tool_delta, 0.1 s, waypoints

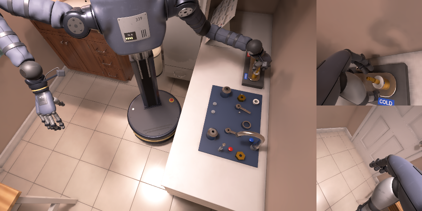R -494 688 351, 0 100 0, 21 0 -98, 96, tips 15 -12 123, 21 106 124, 4 106 125, -13 107 122, -28 104 102. L 538 890 719, -1 100 4, -98 0 -21, 43, tips 15 -18 124, 24 -76 126, 6 -76 125, -10 -40 65, -22 -40 58. Base. Camera 1011, -7 87 48, 100 8 0

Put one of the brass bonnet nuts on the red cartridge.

R500500500t500500500 L526529449500500500510t500506500i500495500m500495500r500500501l501501502 B500500500
